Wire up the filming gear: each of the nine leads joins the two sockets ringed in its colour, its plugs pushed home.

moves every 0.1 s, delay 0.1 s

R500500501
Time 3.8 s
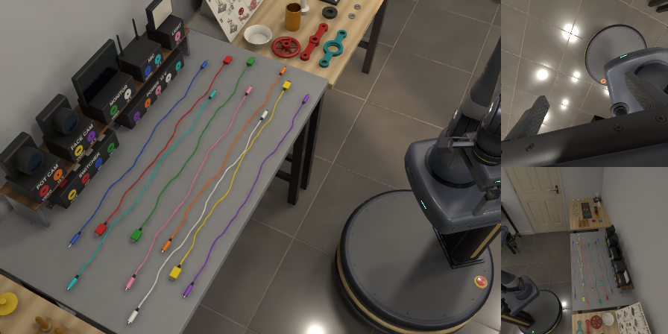C555 R614733403499600500479500598110e651674478

B502501497
B509504491
B518508481
B527512472
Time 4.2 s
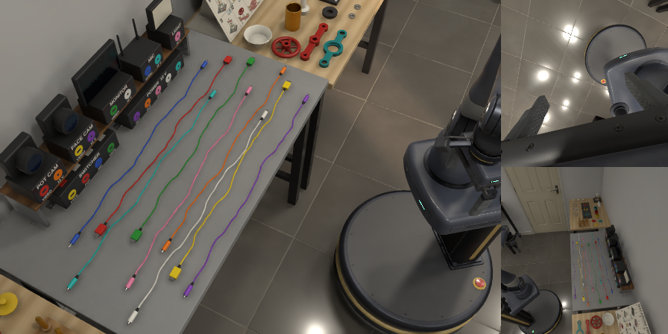C555 R612733403499600500481500598110e649674477

B535515463
B542518456
B548520449
B554522443
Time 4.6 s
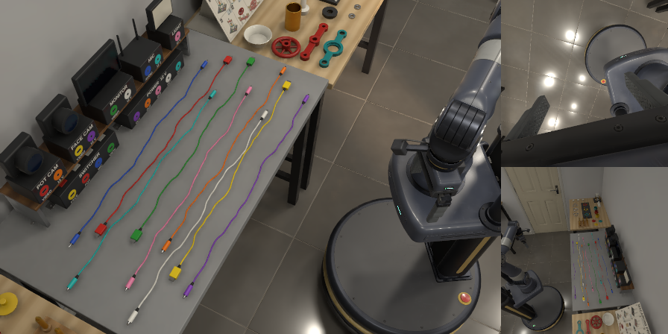C555 R588733399499600500493500600110e637674469

B558523439
B561524436
B563525434
B563525434
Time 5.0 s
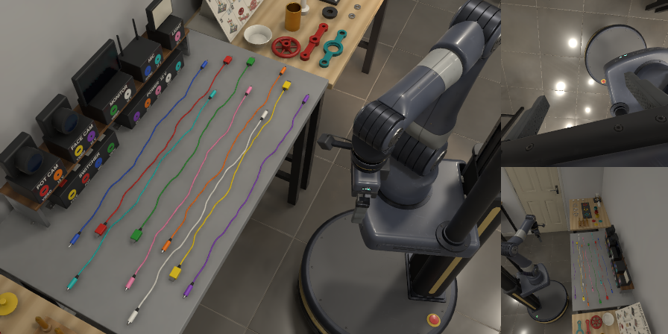C555 R556733399499600501510499600110e614674459

B562525434
B560524437
B556522441
B551520446
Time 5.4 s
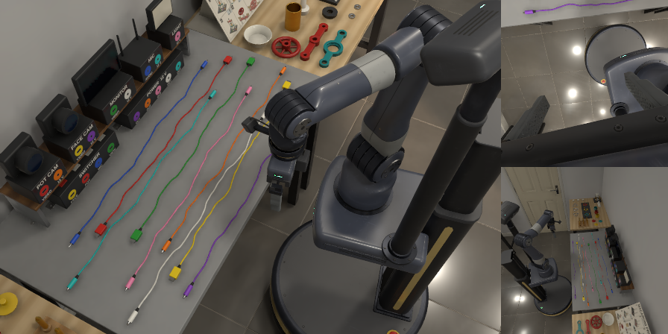C555 R514733406500600501531499595110e587674454

B545519452
B537516461
B530513468
B521509477
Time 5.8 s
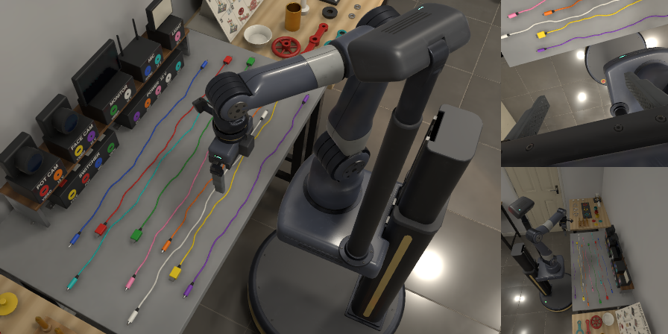C555 R490733416500600501544499590110e567674453

B512506487
hold
hold
hold
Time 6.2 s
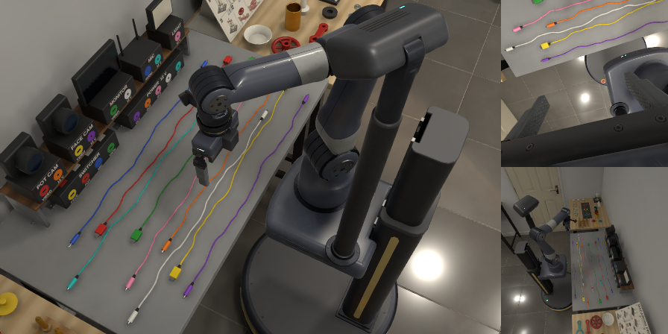C555 R484733419500600501547499588110e561674453

hold
hold
R499506512500501500500
R498513524500503501500
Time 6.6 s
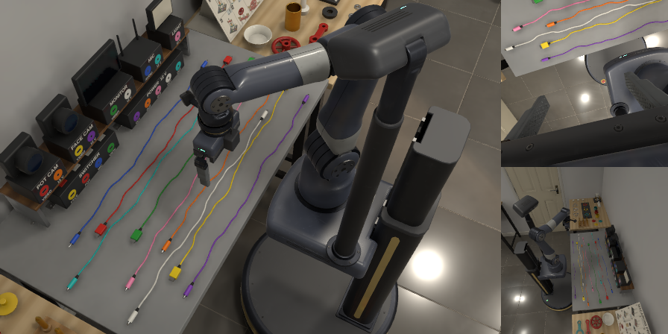C555 R484733419500600501547499588110e561674453

R496519536501507502500
R495523543502512504460
R495525546503515505460
R495526548504517505460
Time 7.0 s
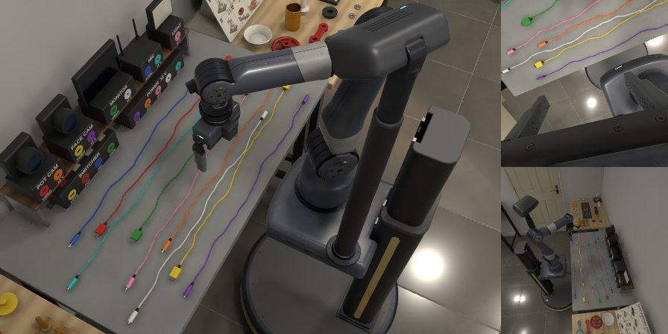C555 R482743435496600503558500581105e565675453

R495526547505518504460
R494526547505518504460
R494526548505518504460
R495526548506518504460
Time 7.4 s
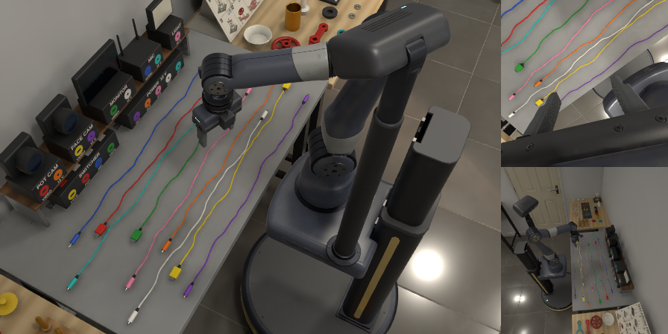C555 R480754456492599510578500563069e567675449

R495526547506518504460
R494526546506517503465
R494526547506517503500
R494526547506518502500
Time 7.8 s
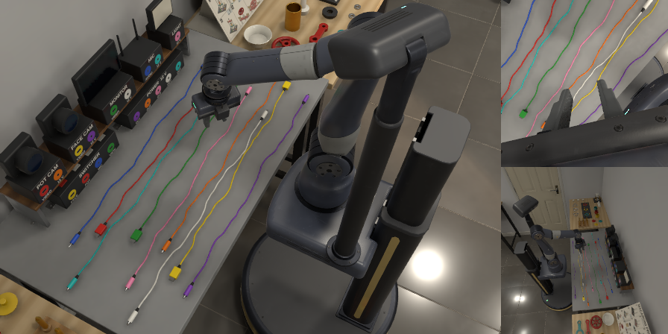C555 R478764473491598519590500543038e559674448

R495526547506518502500
R494526547507518502500
R495526547507518501500
R494527546506517501500
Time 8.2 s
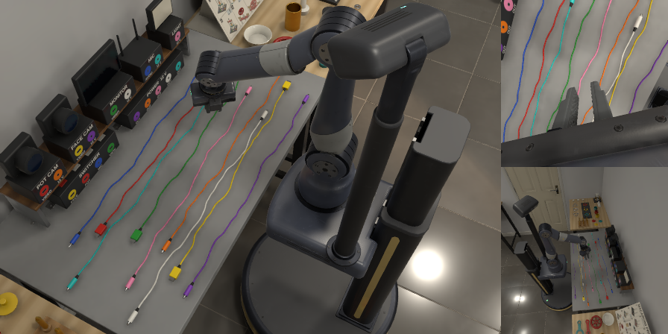C555 R476777496496595531599500514021e545674452

R494527547506518501500
R494527547507518500500
R494527546507517499500
R494527546507518499500
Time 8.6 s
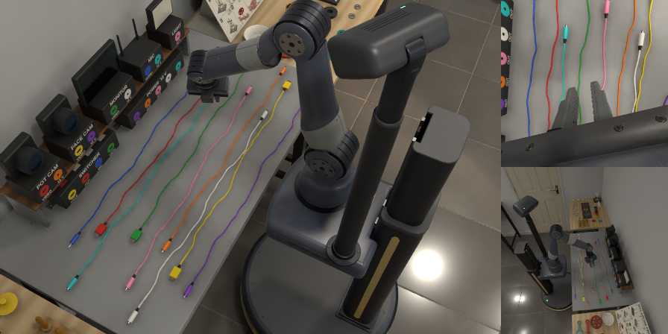C555 R473789517505592539599499488021e527678462

R495527546507518499500
R495527546506517499500
R494528546505515499500
R494528544504512499500
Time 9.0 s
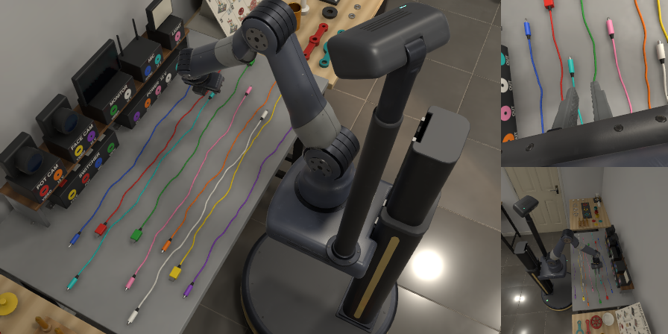C555 R471801537518588543593500462021e511688476

R496524535503507499500
R497519525
R498510513
R500503504
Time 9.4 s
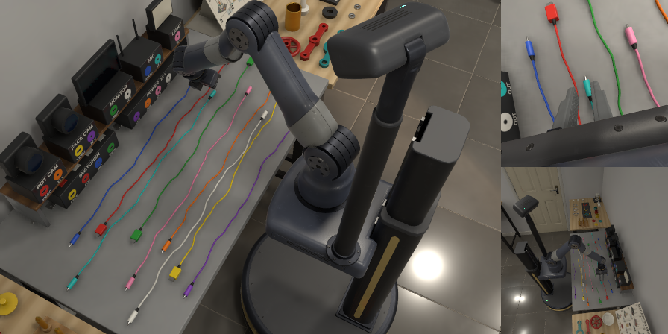C555 R469811550523587544589499454021e502699487

hold
R501499500
hold
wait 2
R501498500
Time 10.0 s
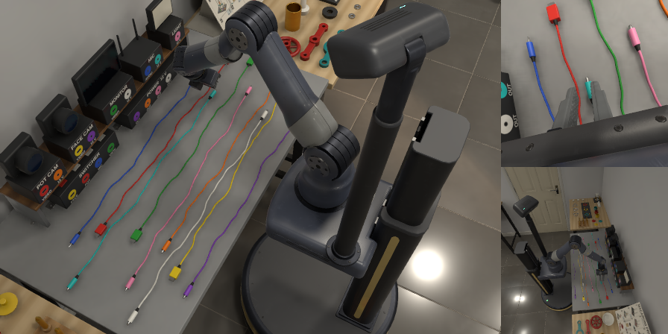C555 R469811551523587544589500455021e502700488

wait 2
R501500499
hold
R501504500
R502513500
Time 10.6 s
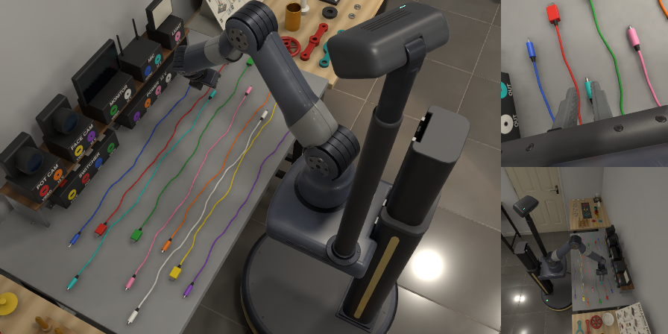C555 R469811551523587544589500455021e502700488

R503520500500501500500
R503522500
R502520500500501500500
R501515499
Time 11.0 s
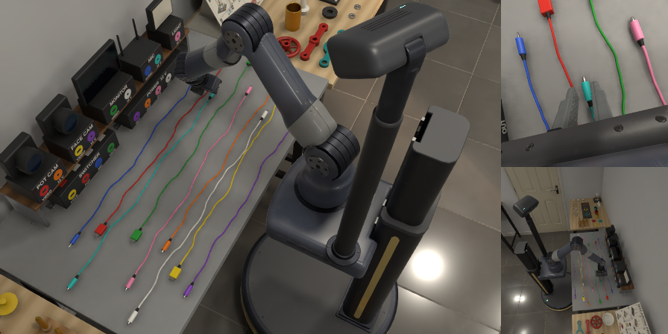C555 R470819551523587544589500454021e499704491

R501510499
R501506500
R501503500
hold
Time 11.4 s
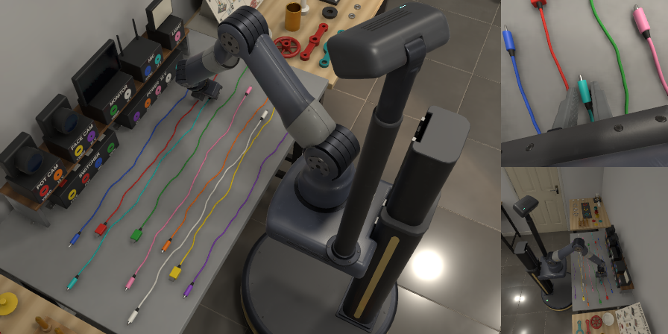C555 R470824551524587544588500453020e497707492

hold
hold
R501501500500500500480
hold
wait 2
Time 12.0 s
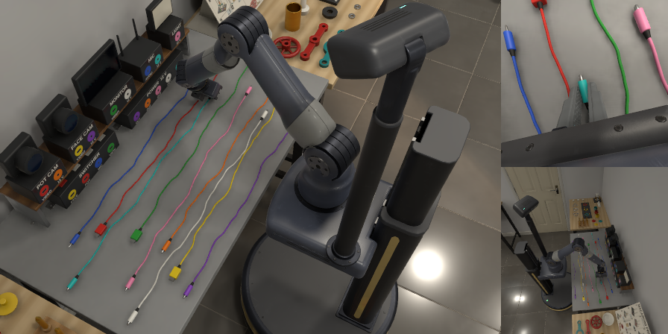C555 R470824551523586544588500453012e497707492

hold
hold
R501489500
R500477501500499500500
R499475503500492500500
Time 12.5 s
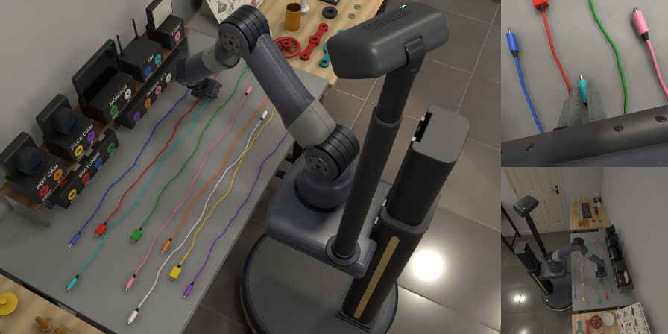C555 R470822551524587544588500453011e498706492

R498481505500485500500
R497487506500482500500
R496491507500481501500
R496494508500481501500
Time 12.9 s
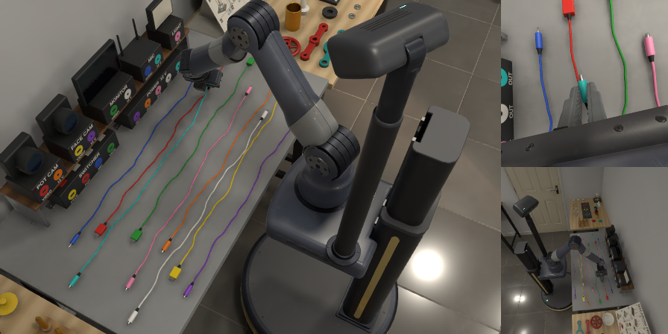C555 R469813553513587548597500474011e503699489

R496495509500481500500
R495498509500481500500
R495499510500481501500
R495500510500481501500
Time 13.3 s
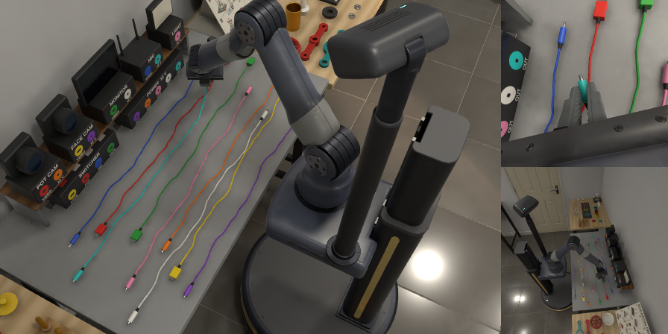C555 R466812557499587550600500503011e507697490

R495501510501481500500
R494502509501481500500
R494502509500481500500
R494502509500481500500
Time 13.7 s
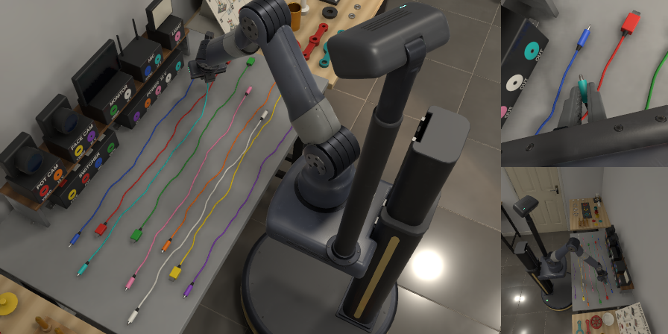C555 R464813562484587548595500532011e509697493

R494502509500481501500
R493502508500481501500
R493502508501481500500
R492502507501480500500
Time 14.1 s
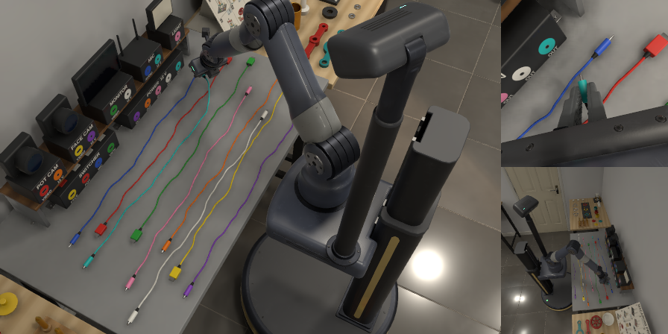C555 R461814565471587541582501557011e512699498

R492502507500480500500
R492502507500480500500
R491502507500481500500
R489503507500482500500
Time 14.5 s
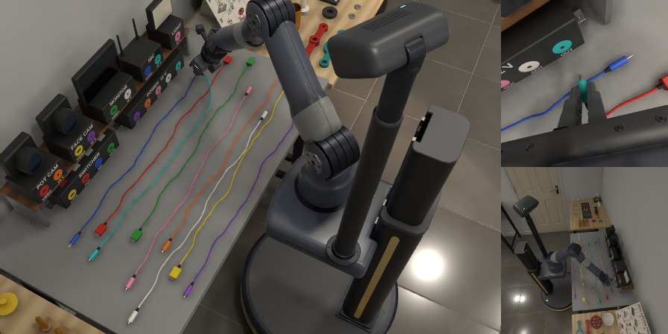C555 R457815568462587532565500576011e513702503

R486503508501484500500
R484504509501490500500
R484504508
R490502504
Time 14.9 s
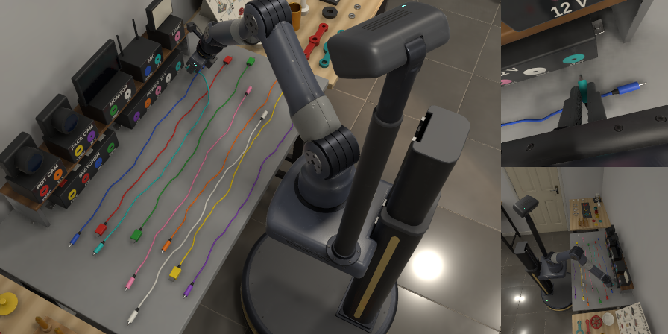C555 R450817573456587523546500589011e511708508

R497500501
hold
hold
R496499500
R492499501
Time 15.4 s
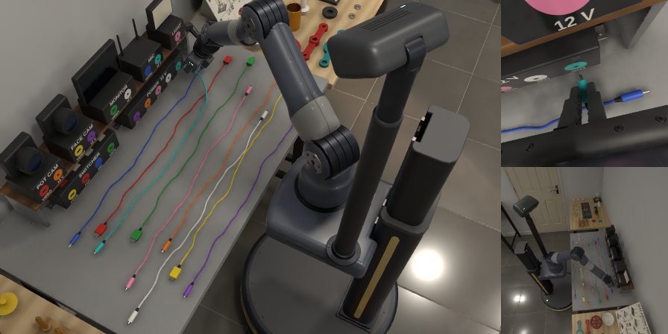C555 R448818573456587523546500589011e510710509

R491499503
R492500504
R493499504
R492498504
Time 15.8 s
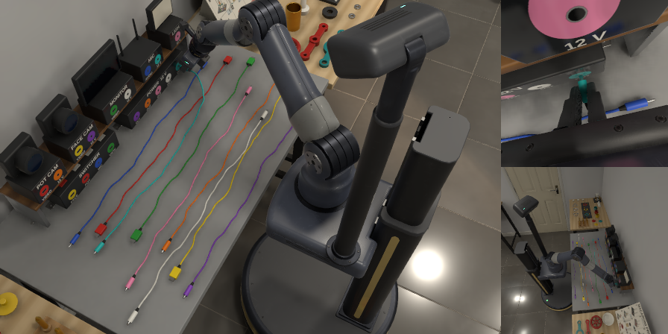C555 R445818575456587523546500589011e508712509

R489497506
R488496507
R489497506501500502500
R492497505
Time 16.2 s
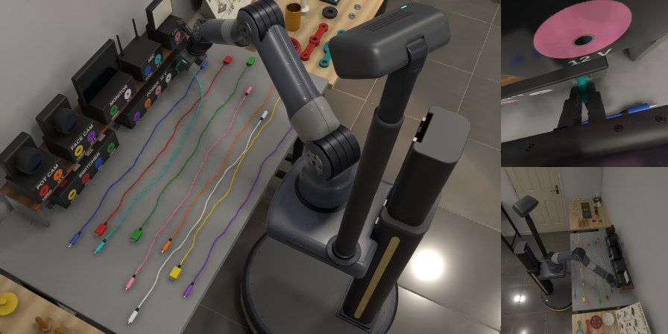C555 R443818575457588522546500589011e507714509

R497498502
R501499500
R502499499
hold
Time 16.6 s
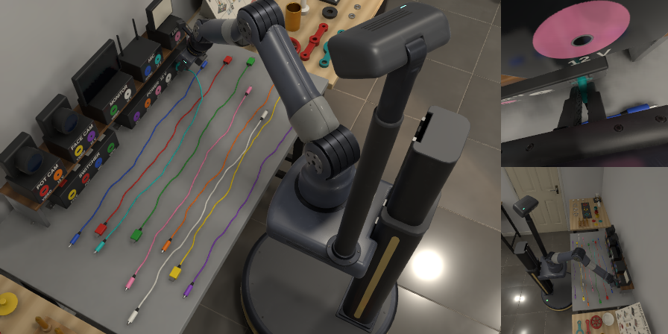C555 R443818575456587522546500589011e507713509

hold
hold
hold
R502499499
hold
hold
R501499499
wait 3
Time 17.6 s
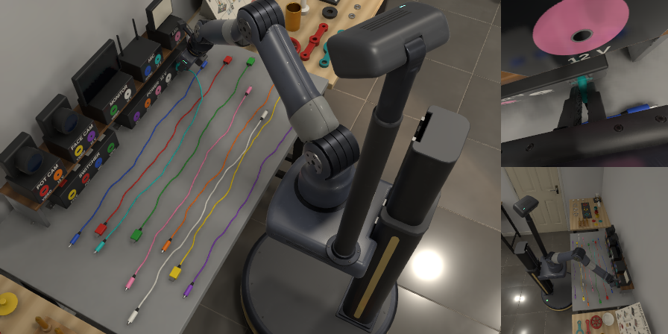C555 R443818575455587523546500589011e507713509

R501499499
hold
hold
hold
R501499499500500500510
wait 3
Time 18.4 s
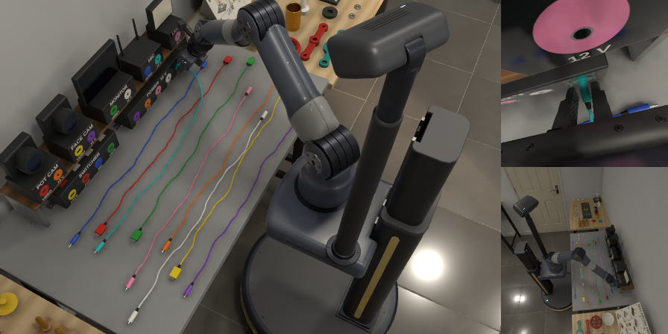C555 R443818575456587523546500589021e507713509

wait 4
R500499500
hold
hold
R501498499
R506490497
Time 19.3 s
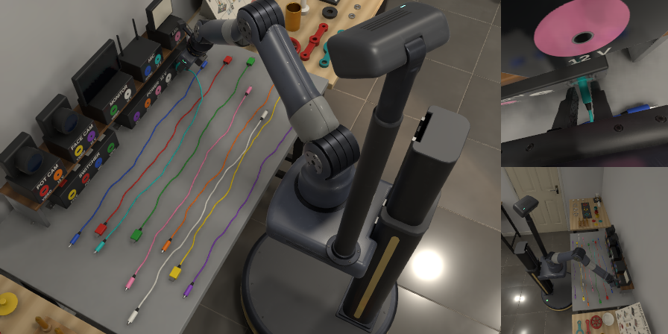C555 R443818575456587523546500589021e507713509

R510481492
R508474479500498500500
R502473466500495500500
R492479456500491500500
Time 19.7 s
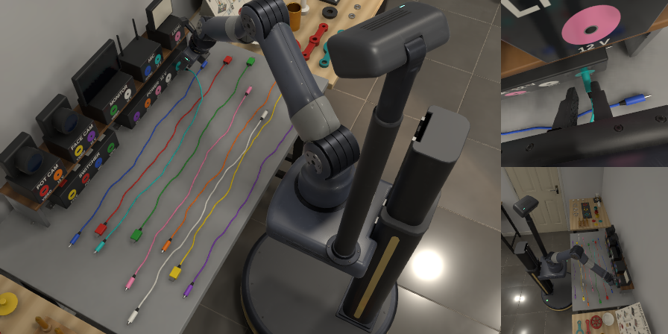C555 R446811571455587522545500589021e510706505

R485487451500487500500
R480492448500484500500
R479494448500484500500
R478496449500483500500
